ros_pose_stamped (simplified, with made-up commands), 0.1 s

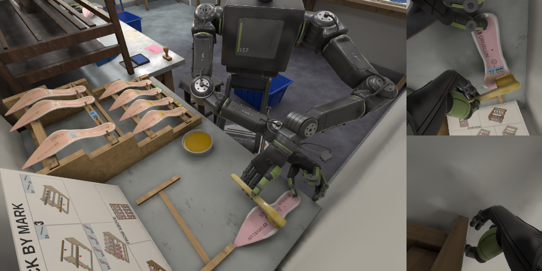R 593 214 817, 95 2 -32, 3 99 13, 40, tips 15 19 124, 24 74 125, 6 74 125, -10 40 66, -22 39 59. L 654 58 877, 90 -43 -11, 20 16 97, 3, tips 14 -41 122, 19 -57 126, 4 -61 125, -12 -62 120, -27 -65 109. Base. Camera 924 -16 1387, -65 -16 -75, -23 97 -1
right_pose: {position: {x: 0.5929, y: 0.2140, z: 0.8171}, orientation: {x: 0.048, y: 0.812, z: 0.045, w: 0.580}}
right_gripper: {position: 0.0403}
right_thumb: {thumb_x: 0.0147, thumb_y: 0.0191, thumb_z: 0.1239}
right_index: {index_x: 0.0237, index_y: 0.0743, index_z: 0.1254}
right_middle: {middle_x: 0.0062, middle_y: 0.0745, middle_z: 0.1251}
right_ring: {ring_x: -0.0099, ring_y: 0.0402, ring_z: 0.0657}
right_little: {little_x: -0.0216, little_y: 0.0390, little_z: 0.0593}
left_pose: {position: {x: 0.6537, y: 0.0575, z: 0.8766}, orientation: {x: 0.581, y: 0.467, z: 0.286, w: 0.602}}
left_gripper: {position: 0.0032}
left_thumb: {thumb_x: 0.0137, thumb_y: -0.0407, thumb_z: 0.1223}
left_index: {index_x: 0.0193, index_y: -0.0571, index_z: 0.1255}
left_middle: {middle_x: 0.0044, middle_y: -0.0607, middle_z: 0.1253}
left_ring: {ring_x: -0.0123, ring_y: -0.0624, ring_z: 0.1203}
left_little: {little_x: -0.0266, little_y: -0.0646, little_z: 0.1085}
base: {forward: 0.0000, left: 0.0000, turn_left: 0.000}

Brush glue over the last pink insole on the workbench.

right_pose: {position: {x: 0.5922, y: 0.2129, z: 0.8106}, orientation: {x: 0.052, y: 0.815, z: 0.048, w: 0.574}}
right_gripper: {position: 0.0426}
right_thumb: {thumb_x: 0.0306, thumb_y: 0.0172, thumb_z: 0.1234}
right_index: {index_x: 0.0238, index_y: 0.0744, index_z: 0.1254}
right_middle: {middle_x: 0.0062, middle_y: 0.0746, middle_z: 0.1251}
right_ring: {ring_x: -0.0099, ring_y: 0.0402, ring_z: 0.0656}
right_little: {little_x: -0.0214, little_y: 0.0390, little_z: 0.0592}
left_pose: {position: {x: 0.6355, y: 0.0340, z: 0.8723}, orientation: {x: 0.589, y: 0.459, z: 0.297, w: 0.595}}
left_gripper: {position: 0.0000}
left_thumb: {thumb_x: 0.0179, thumb_y: -0.0589, thumb_z: 0.1144}
left_index: {index_x: 0.0195, index_y: -0.0428, index_z: 0.1199}
left_middle: {middle_x: 0.0045, middle_y: -0.0591, middle_z: 0.1246}
left_ring: {ring_x: -0.0120, ring_y: -0.0572, ring_z: 0.1184}
left_little: {little_x: -0.0269, little_y: -0.0649, little_z: 0.1086}
